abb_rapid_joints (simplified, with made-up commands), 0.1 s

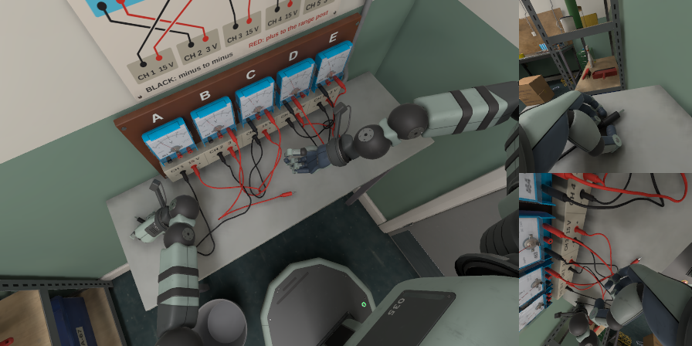R joints 77 72 87 132 28 17 82, 461 -134 175, 64 77 -4, 1 -7 -100, 11, tips 14 23 91, 14 56 91, 5 36 62, -8 34 55. L joints 48 18 117 62 5 90 -21, 629 235 -1, 58 10 -81, 16 -99 -1, 11, tips 14 -23 90, 14 -57 92, 6 -37 62, -8 -34 55. Torso joints 761. Base. Camera 290 88 762, 29 -24 -93, -66 -75 -1
T_ROB_R: MoveAbsJ [76.6,72.4,86.8,132.3,28.2,17.3,82.3], v10, fine, tool0;
T_ROB_R: g_MoveTo 11.3;
T_ROB_R: Set_thumb [14.4,22.5,90.6];
T_ROB_R: Set_index [14.3,56.5,91.5];
T_ROB_R: Set_middle [5.4,36.3,62.2];
T_ROB_R: Set_ring [-8.5,33.7,55.3];
T_ROB_L: MoveAbsJ [47.5,17.8,117.4,61.5,5.1,90.3,-21.5], v10, fine, tool0;
T_ROB_L: g_MoveTo 11.4;
T_ROB_L: Set_thumb [14.2,-22.8,90.5];
T_ROB_L: Set_index [14.3,-56.6,91.6];
T_ROB_L: Set_middle [5.6,-37.0,62.4];
T_ROB_L: Set_ring [-8.3,-33.6,55.3];
Set_torso [760.7];
Set_base [0.0,0.0,0.0];

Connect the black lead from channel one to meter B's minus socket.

T_ROB_R: MoveAbsJ [76.6,72.2,86.8,132.0,28.2,17.2,82.3], v20, fine, tool0;
T_ROB_R: g_MoveTo 11.4;
T_ROB_R: Set_thumb [13.8,22.8,90.6];
T_ROB_R: Set_index [14.4,57.1,91.4];
T_ROB_R: Set_middle [5.4,36.4,62.3];
T_ROB_R: Set_ring [-8.5,34.2,56.0];
T_ROB_L: MoveAbsJ [47.4,17.4,117.5,60.4,5.1,89.4,-21.4], v50, fine, tool0;
T_ROB_L: g_MoveTo 11.5;
T_ROB_L: Set_thumb [13.8,-22.2,90.3];
T_ROB_L: Set_index [14.2,-56.0,91.8];
T_ROB_L: Set_middle [5.6,-37.1,61.9];
T_ROB_L: Set_ring [-8.3,-33.6,55.4];
